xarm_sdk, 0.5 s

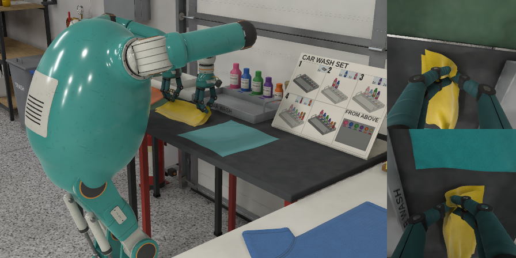R 452 -2 850, -2 -1 -100, -100 -7 2, 0, tips 0 -8 144, 12 7 145, -12 7 145. L 438 202 850, -1 0 -100, 100 8 -1, 0, tips 0 9 144, 12 -9 145, -12 -6 145. Base. Camera -768 -1503 1468, 57 74 -34, 79 -61 -1
right.set_servo_cartesian([452.3, -2.2, 850.1, 179.0, -0.3, -85.7])
right.set_gripper_position(0)
right.move_thumb(0.0, -7.8, 143.6)
right.move_index(11.5, 6.8, 145.3)
right.move_middle(-11.5, 6.7, 145.4)
left.set_servo_cartesian([437.7, 201.9, 850.0, -179.6, 0.2, 94.3])
left.set_gripper_position(0)
left.move_thumb(0.0, 8.9, 143.8)
left.move_index(11.5, -8.7, 145.3)
left.move_middle(-11.5, -6.3, 145.0)
base.move(0.0, 0.0, 0.0)

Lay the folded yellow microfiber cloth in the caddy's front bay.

right.set_servo_cartesian([452.8, -2.1, 856.9, 179.2, -0.2, -85.7])
right.move_thumb(0.0, -3.8, 142.1)
right.move_index(11.5, 3.1, 143.8)
right.move_middle(-11.5, 3.1, 144.0)
left.set_servo_cartesian([437.8, 202.0, 857.2, -179.5, 0.2, 94.3])
left.move_thumb(0.0, 3.6, 141.6)
left.move_index(11.5, -4.5, 144.0)
left.move_middle(-11.5, -2.3, 143.0)
base.move(0.1, -0.2, 0.0)
